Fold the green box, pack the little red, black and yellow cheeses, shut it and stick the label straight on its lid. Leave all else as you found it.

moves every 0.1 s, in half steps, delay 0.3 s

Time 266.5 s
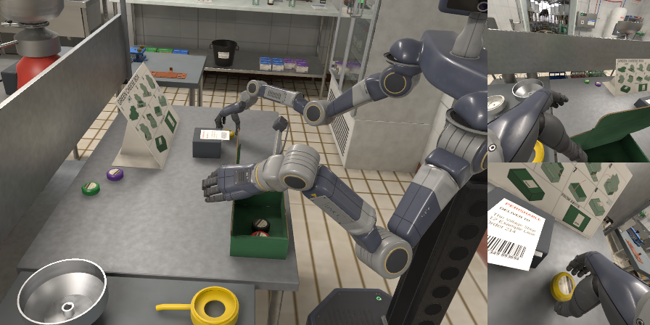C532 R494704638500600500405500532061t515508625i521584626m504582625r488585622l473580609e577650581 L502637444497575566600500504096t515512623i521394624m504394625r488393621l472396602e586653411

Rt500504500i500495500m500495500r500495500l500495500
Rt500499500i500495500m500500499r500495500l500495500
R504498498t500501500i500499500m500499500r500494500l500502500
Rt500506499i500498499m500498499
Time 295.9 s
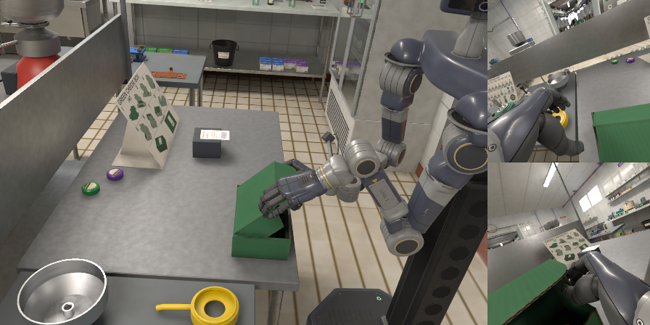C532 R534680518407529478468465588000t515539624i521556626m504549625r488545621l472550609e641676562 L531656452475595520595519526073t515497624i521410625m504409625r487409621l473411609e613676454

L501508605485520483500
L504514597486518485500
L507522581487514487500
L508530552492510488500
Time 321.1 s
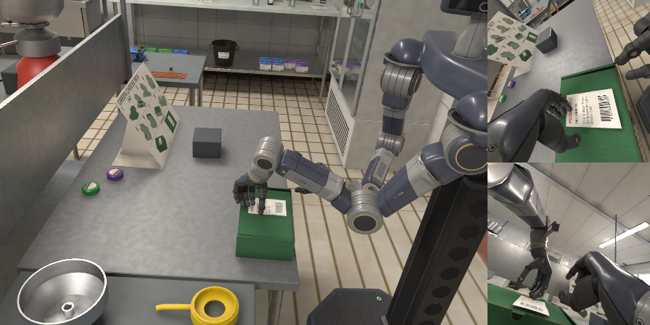C532 R552674507405528489470406514014t515526625i515566626m507543574r490541565l479540559e645671576 L520686488509598483541481411047t515484624i521422625m504423625r487421621l472420609e589664459

R515476597e537434560 L541512497
R516478590e531436554 L543512496i501498500m500498501
R511486553 L543514496i501500500m500499501
L542514495m500500501
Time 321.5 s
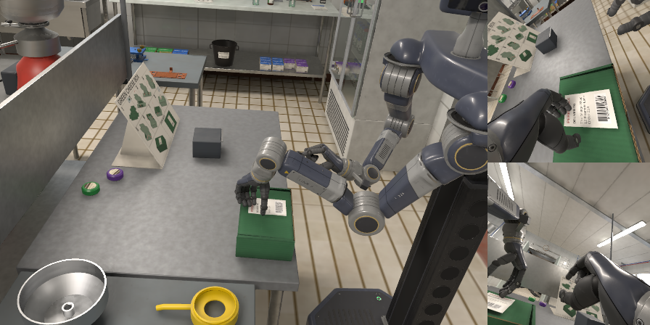C532 R556669531405528488470406514012t515528625i515566626m507544574r490540566l478539560e657655595 L523686488509598484542481411050t515484624i520419626m504420626r487421621l472420609e593667459

R501500497 L541514493i502502500
L543514492m501500501
L544514494i502503500
L544514494i501503500m501500500
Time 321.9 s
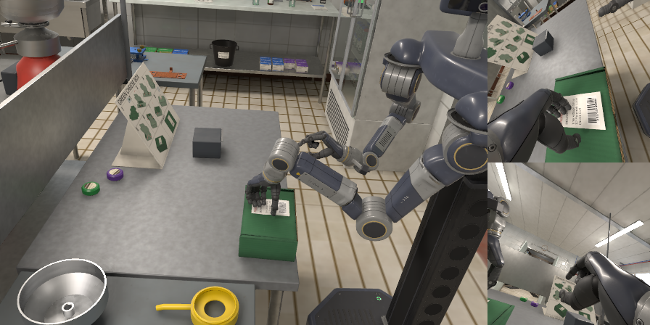C532 R558666541405528488471405515012t515528625i515566626m507544574r490540566l478539560e659650599 L530686488508598484542482411050t515484624i520418626m503420626r487421621l472420609e597670458

L544514494i501503500
L539514494i501503501
L511514495i501503501m500499500
L483514497
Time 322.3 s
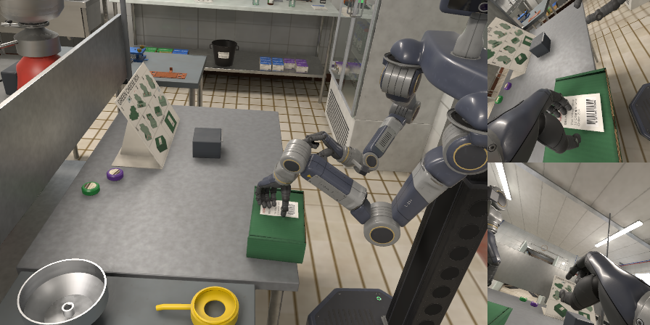C532 R558666541405528489471405515012t515528625i515566626m507544574r490540566l478539560e660650599 L538686487508598484542482411048t515484624i521420625m504422626r487421621l472420609e604673456

L465514497
L457512495
L455510496i499495501
L453510496i499493501m499496502
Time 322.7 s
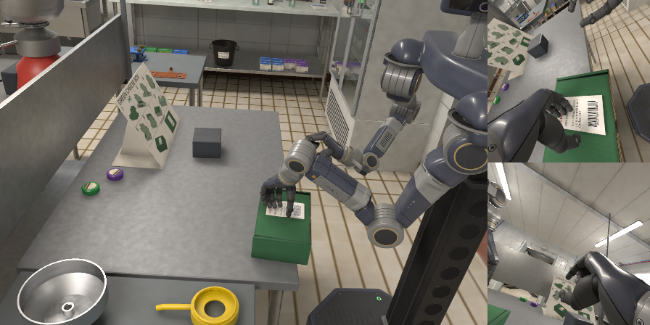C532 R559666541405527489471405515012t515528625i515566626m507544574r490540566l478539560e660650599 L538687488510598484541481411044t515484624i522427625m504424624r487421621l472420609e602672457

L456510497i499491501m499495502
L456512497i499489501m499494502
L457512499i499489501
L461512497i498487501m500494502
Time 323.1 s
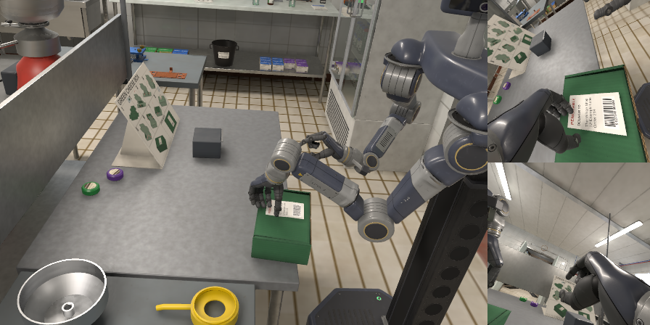C532 R558666541405528489471405515012t515528625i515566626m507544574r490540566l478539560e660650599 L529686488510598483541481411042t515484624i522429625m504425624r487421621l472420609e595668458

R497500499 L475514495i498486501m500499501
Li498486501m500502499
Lm500503499
Li500489500m500503499
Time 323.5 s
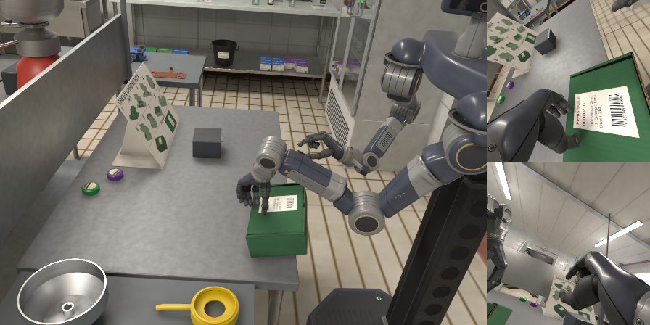C532 R558666541405528489471405515012t515528625i515566626m507544574r490540566l478539560e660650599 L520686488510598483541481411047t515484624i521426625m504419627r487421621l472420609e589664459

L505512497
Li501491500
L504512498
Rt500494500i500505500 L504502498t500508500i502486500m500493500r500493500l500493500
